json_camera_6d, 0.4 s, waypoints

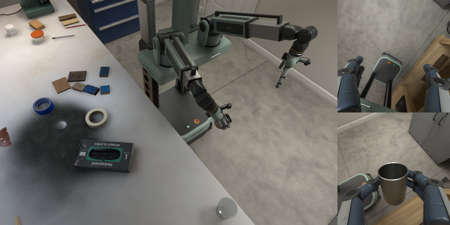R 294 44 1111, 57 41 71, 13 81 -57, 45, tips 0 -32 145, 12 30 147, -12 31 146. L 587 -193 1101, -2 58 82, -45 73 -52, 126, tips 0 75 145, 12 -74 147, -12 -74 147. Camera 1848, 2 -58 -82
{"right": {"position": [0.294, 0.044, 1.111], "rotation": [0.814, -0.416, -0.405, 0.130, 0.811, -0.571], "gripper": 0.045, "thumb": [0.000, -0.032, 0.145], "index": [0.012, 0.030, 0.147], "middle": [-0.012, 0.031, 0.146]}, "left": {"position": [0.587, -0.193, 1.101], "rotation": [0.895, 0.376, -0.241, -0.446, 0.726, -0.523], "gripper": 0.126, "thumb": [0.000, 0.075, 0.145], "index": [0.012, -0.074, 0.147], "middle": [-0.012, -0.074, 0.147]}}

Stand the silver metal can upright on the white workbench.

{"right": {"position": [0.222, 0.071, 1.020], "rotation": [0.619, -0.297, -0.727, -0.285, 0.778, -0.560], "gripper": 0.031, "thumb": [0.000, -0.018, 0.142], "index": [0.012, 0.021, 0.145], "middle": [-0.012, 0.020, 0.144]}, "left": {"position": [0.587, -0.193, 1.101], "rotation": [0.895, 0.376, -0.241, -0.446, 0.726, -0.523], "gripper": 0.126, "thumb": [0.000, 0.075, 0.145], "index": [0.012, -0.074, 0.147], "middle": [-0.012, -0.074, 0.147]}}
